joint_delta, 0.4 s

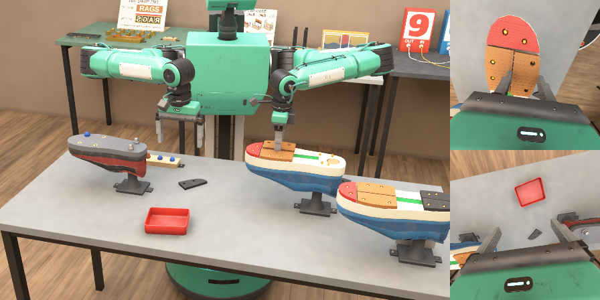R joints 108 30 -95 83 -76 96 -113, 652 -154 283, 1 0 -100, -24 -97 0, 110. L joints 112 41 -104 112 106 -85 -36, 521 162 213, -1 1 -100, -97 25 1, 54. Torso joints 562. Base. Camera 1942 -64 907, -89 3 -45, 2 100 2

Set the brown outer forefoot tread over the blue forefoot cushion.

R500500500500500500500501 L500500500499501500499515 B500500500
